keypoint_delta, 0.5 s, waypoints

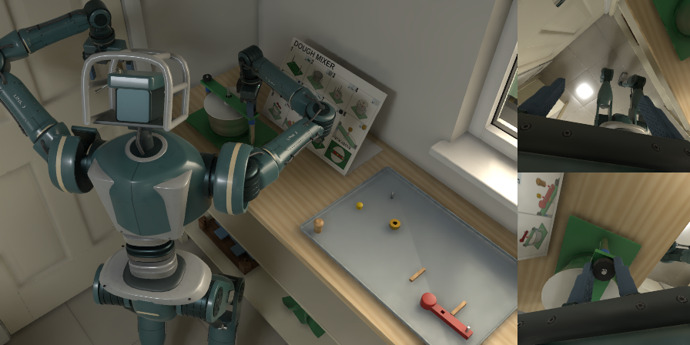R -31 1223 1437, 0 100 0, -23 0 -97, 30. L -436 1026 1360, 0 100 0, 98 0 -17, 110. Base. Camera 2203, -1 73 69, 100 1 0

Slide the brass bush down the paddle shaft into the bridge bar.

R501490499503500512496500488 L500500500 B500500500
